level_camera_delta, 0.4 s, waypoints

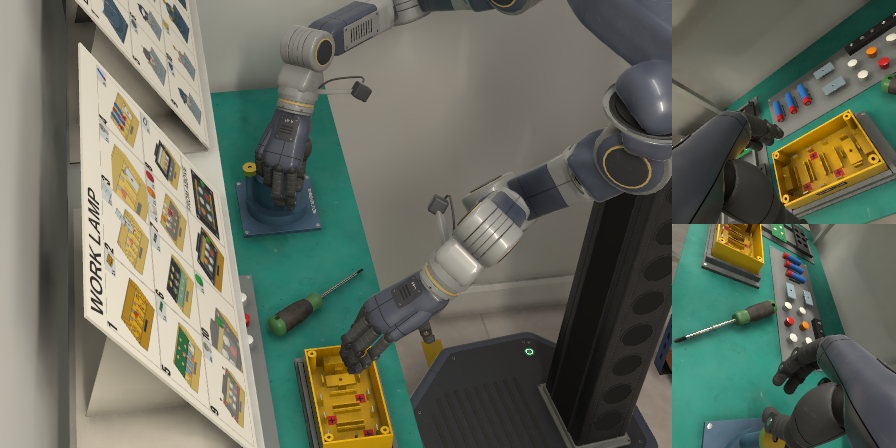R -35 1262 1349, 0 100 0, -32 0 -95, 24, tips 20 30 123, 24 70 125, 7 69 126, -10 40 66, -21 39 60. L 109 1207 985, 0 100 0, 96 0 27, 96, tips 15 12 123, 21 -106 124, 4 -106 125, -13 -107 122, -28 -104 102. Base. Camera 2146, 2 70 71, 100 -3 0

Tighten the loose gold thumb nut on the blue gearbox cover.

R484501510500500500503t492497501i500500500m500500500r500500500l500500500 L500500500 B500500500
